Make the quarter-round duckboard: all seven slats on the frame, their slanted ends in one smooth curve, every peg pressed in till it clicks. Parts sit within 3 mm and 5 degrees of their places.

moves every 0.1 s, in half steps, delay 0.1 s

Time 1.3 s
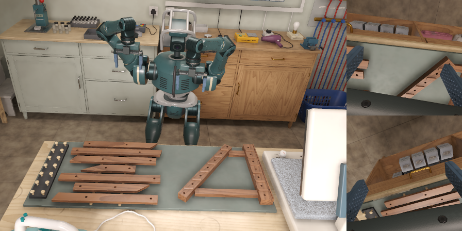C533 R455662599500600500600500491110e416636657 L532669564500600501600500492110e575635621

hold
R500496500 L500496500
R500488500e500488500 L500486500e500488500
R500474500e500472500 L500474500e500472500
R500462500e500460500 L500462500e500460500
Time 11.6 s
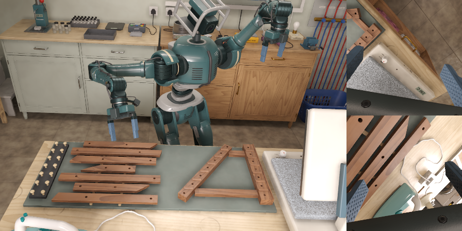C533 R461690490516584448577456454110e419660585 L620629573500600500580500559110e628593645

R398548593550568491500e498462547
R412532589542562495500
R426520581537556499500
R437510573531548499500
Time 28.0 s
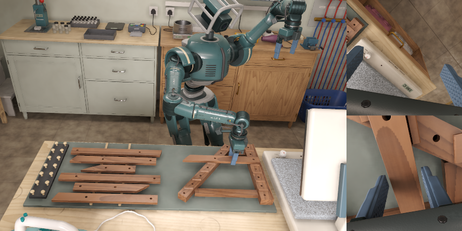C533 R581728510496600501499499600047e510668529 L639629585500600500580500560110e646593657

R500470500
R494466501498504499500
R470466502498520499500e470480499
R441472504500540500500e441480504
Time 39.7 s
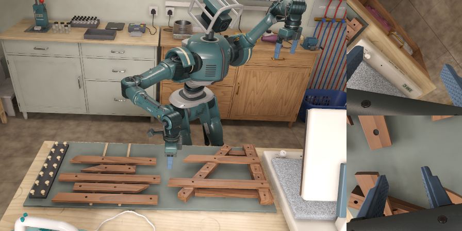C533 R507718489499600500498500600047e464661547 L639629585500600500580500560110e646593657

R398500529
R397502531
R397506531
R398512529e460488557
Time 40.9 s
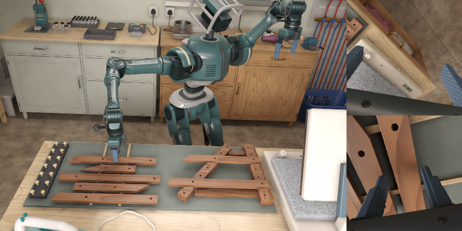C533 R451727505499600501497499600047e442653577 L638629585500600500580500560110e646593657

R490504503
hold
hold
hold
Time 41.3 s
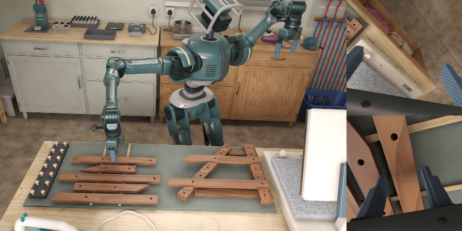C533 R449728506499600501497499600047e442652578 L639629585500600500580500560110e646593657

hold
R501508498
R501516498
R501520498
R502520501
R502514501
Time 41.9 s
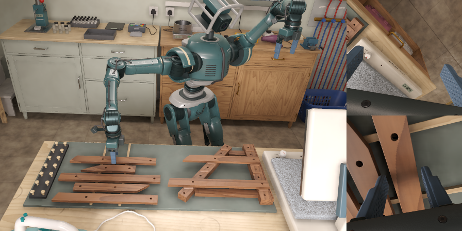C533 R449730506499600501497499600047e442653577 L639629585500600500580500560110e646593657

R500508500
hold
hold
R500500500500500500488
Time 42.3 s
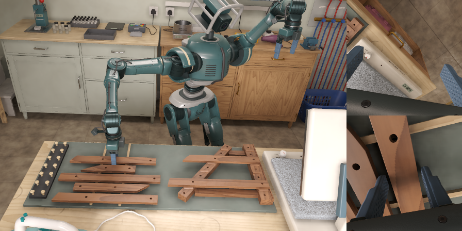C533 R449733506499600501497499600047e443653576 L639629585500600500580500560110e646593657

hold
hold
hold
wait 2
R500490500
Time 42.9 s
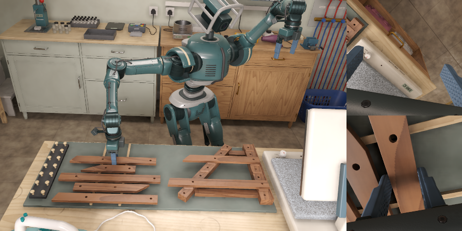C533 R449733506499600501497499600038e443653576 L639629585500600500580500560110e646593657

R500478500
R500466500
R503458500
R518450499
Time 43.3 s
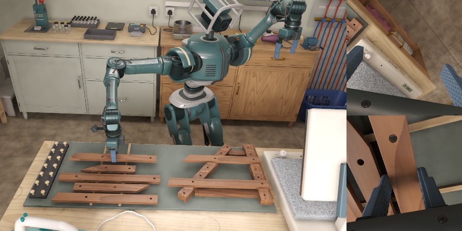C533 R449728506499600501497499600038e442652577 L638629585500600500580500560110e646593657

R540446498
R569452496e502506494
R592464493
R606478492
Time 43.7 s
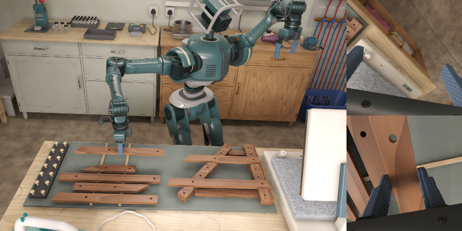C533 R460717505499600500497500600038e442652578 L639629585500600500580500560110e646593657

R607490493
R609498494
R607500493
R609500492
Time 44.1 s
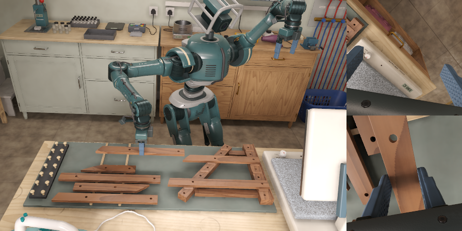C533 R483716503499600501498499600038e445654570 L638629585500600500580500560110e646593657

R610500493
R610498493
R607498493
R609500492
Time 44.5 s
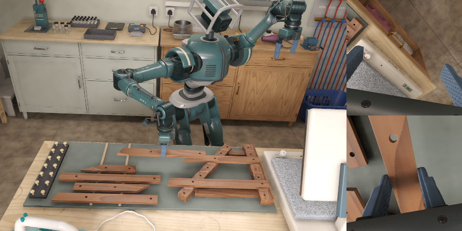C533 R506716502499600501498499600038e453657558 L638629585500600500580500560110e646593657

R609500492
R609500492e567510441
R607502493e575508444
R609506494
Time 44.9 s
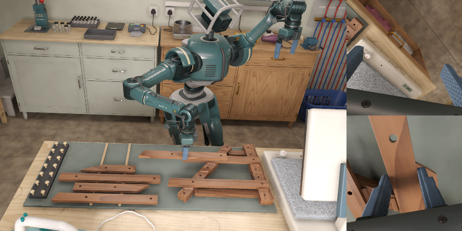C533 R529716500499600501498499600038e466661545 L638629585500600500580500560110e646593657

R607514493
R606516492
R602520494
R586518494
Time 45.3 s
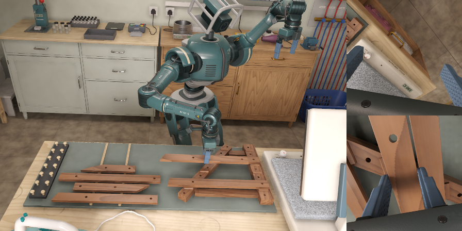C533 R552719498499600501498499600038e484664535 L639629585500600500580500560110e646593657

R568516495
R544512496
R527508498
R514504498
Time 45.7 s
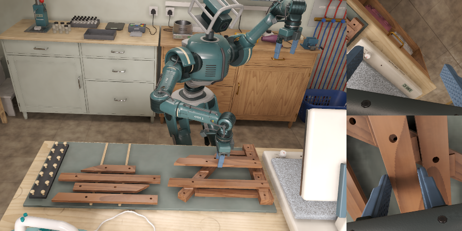C533 R565722498499600501498499600038e497667531 L639629585500600500580500560110e646593657

hold
hold
R500498500
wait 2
R500506500
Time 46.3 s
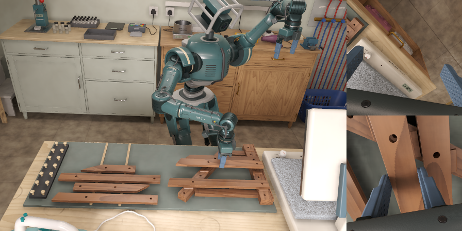C533 R566723497499600501498499600038e499667530 L639629585500600500580500560110e646593657

R499512502
R499518502
R500518500
R501516498
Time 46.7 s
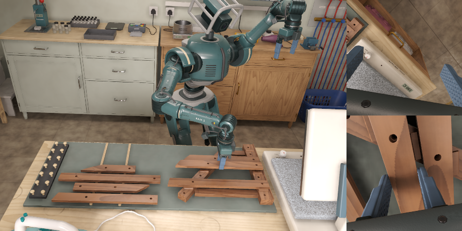C533 R566726498499600501498499600038e499668530 L639629585500600500580500560110e646593657

R501512498
R500508500
R502504501
hold
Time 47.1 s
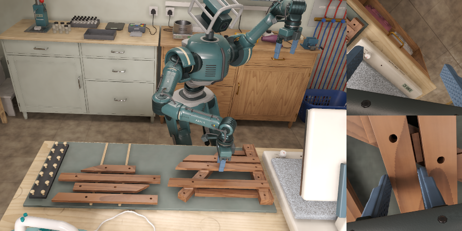C533 R566728498499600501498499600038e499669530 L639629585500600500580500560110e646593657

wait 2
R500502500500500500503
hold
R500496500
R500486500
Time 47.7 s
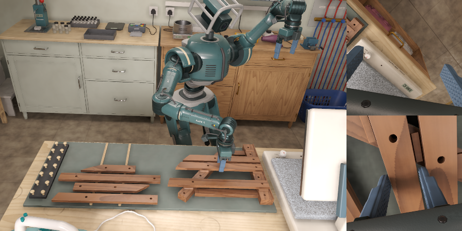C533 R566728498499600501498499600041e499669530 L639629585500600500580500560110e646593657

R500474500
R500466500
R486466499
R458470498e461482507
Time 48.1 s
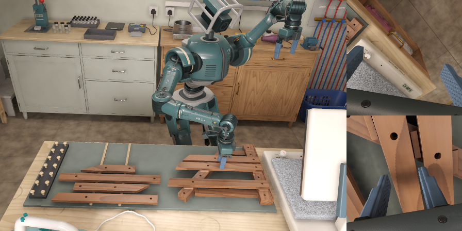C533 R566723498499600501498499600041e499668530 L639629585500600500580500560110e646593657

R428476497500500500506e438482514
R407484495e420484524
R396494497
R391498496
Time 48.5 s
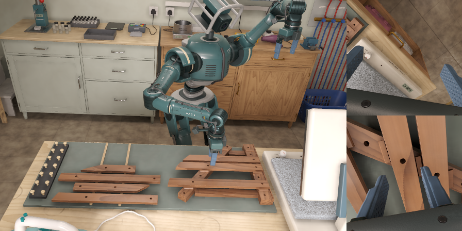C533 R553718497499600500498500600047e487664533 L639629585500600500580500560110e646593657

R393500494
R393500494
R393500494
R394500495
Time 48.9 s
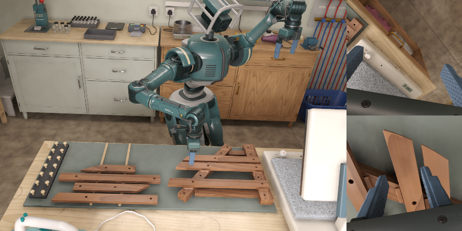C533 R530718496499600500497500600047e471662542 L639629585500600500580500560110e646593657

R394500495
R393500494
R391500496
R391500496
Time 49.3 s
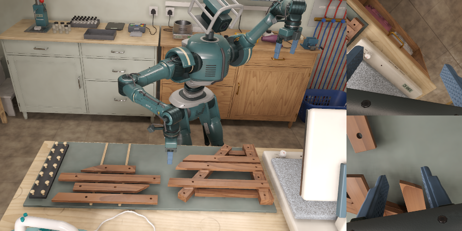C533 R507718495499600501497499600047e459660552 L639629585500600500580500560110e646593657

R393502494
R393506494
R393510494
R394516495
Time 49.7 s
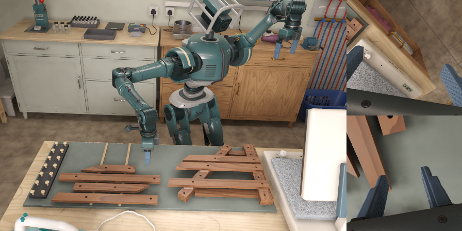C533 R484718494499600501497499600047e451656561 L639629585500600500580500560110e646593657

R397524495
R401530493
R413530495
R430526495
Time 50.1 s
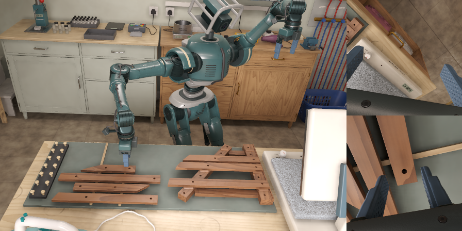C533 R462723493499600501497499600047e448655565 L639629585500600500580500560110e646593657

R448522498
R466516498
R482508501
R493504499
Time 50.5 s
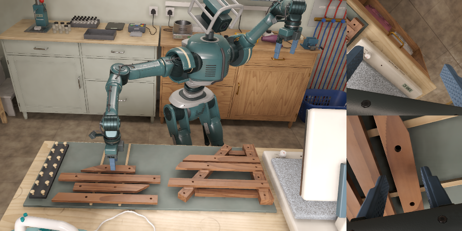C533 R450727492499600501497499600047e448655565 L639629585500600500580500560110e646593657

hold
hold
R500500500
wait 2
R500508500
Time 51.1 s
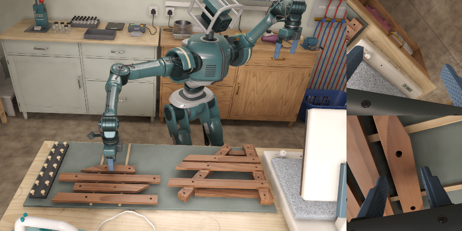C533 R449728492499600501497499600047e448655565 L639629585500600500580500560110e646593657

R500516500
R500520500
R500520500
R501514498
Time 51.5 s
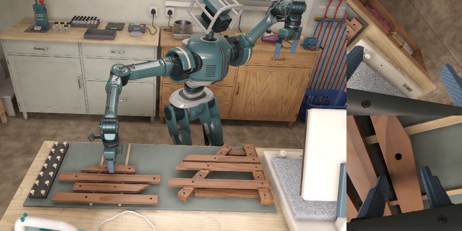C533 R449731492499600501497499600047e448655565 L638629585500600500580500560110e646593657

R501508498
hold
hold
R499500502500500500460
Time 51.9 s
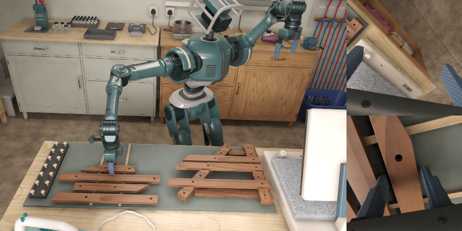C533 R450733492499600501497499600047e449655564 L639629585500600500580500560110e646593657

R500500500500500500460
R500500500500500500460
R500500500500500500490
R500500500500500500490
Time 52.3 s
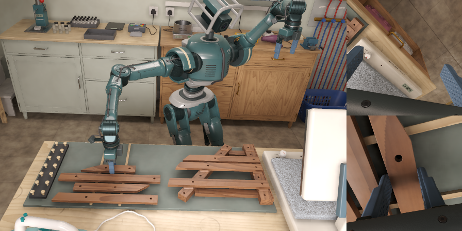C533 R449733492499600501497499600037e449655564 L639629585500600500580500560110e646593657

R500500500500500500490
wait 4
R500490500
R500478500
R500466500e491504508
R502458501
R518450506
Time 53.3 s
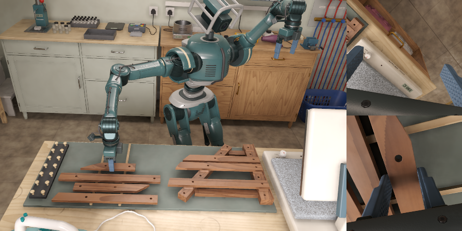C533 R449729492499600501497499600037e448655565 L639629585500600500580500560110e646593657

R540446514
R568452521
R590466528501500498500
R601480534
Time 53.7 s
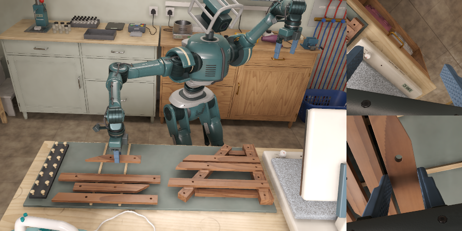C533 R457718495499600500497500600037e446654568 L638629585500600500580500560110e646593657

R605492535
R608498534
R608500534
R608500534
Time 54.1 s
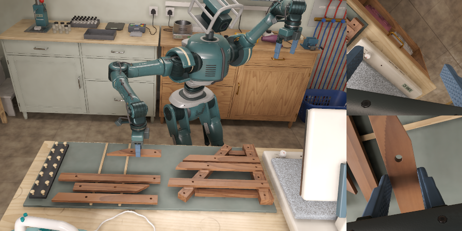C533 R479715502499600501497499600037e446654569 L638629585500600500580500560110e646593657

R606500533
R606500533
R606500533
R605500535
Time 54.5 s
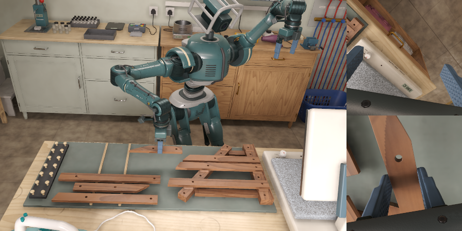C533 R502716509499600501497499600037e450656562 L638629585500600500580500560110e646593657

R605500535
R606500533
R606500533
R605500535e566516442
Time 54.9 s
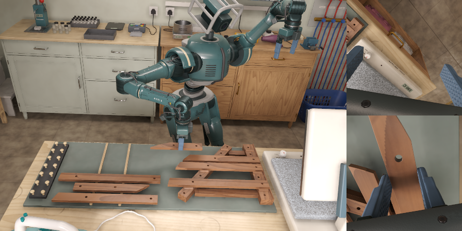C533 R525716516499600501497499600037e459660551 L638629585500600500580500560110e646593657

R605500535e575512444
R606500533500500500500e581514446
R606502533e591516449
R605506532
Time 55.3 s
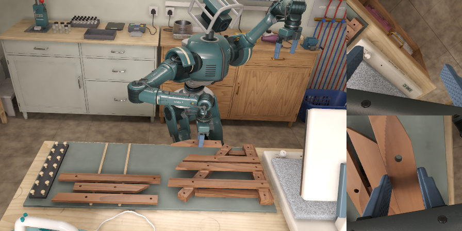C533 R547716523499600501498499600037e474663539 L638629585500600500580500560110e646593657

R604510533
R604516533
R600520531
R586518527
